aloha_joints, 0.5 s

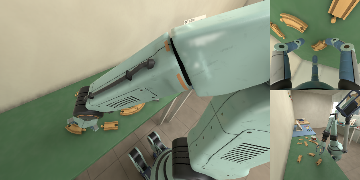R joints -37 -12 130 -28 23 -76, 372 234 70, 43 25 -87, -66 75 -11, 66, tips 0 -42 146, 36 21 146, -35 20 146. Torso joints 24. Base. Camera 83 162 504, 52 -40 -76, -61 -79 0
[-0.650, -0.203, 2.262, -0.481, 0.405, -1.328, 0.47, 0.000, -0.042, 0.146, 0.036, 0.021, 0.146, -0.035, 0.020, 0.146, 0.024, 0.000, 0.000, 0.000]

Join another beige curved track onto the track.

[-0.731, 0.217, 1.652, -0.200, 1.047, -1.352, 0.47, 0.000, -0.042, 0.146, 0.035, 0.020, 0.146, -0.035, 0.020, 0.146, 0.024, 0.000, 0.000, 0.000]
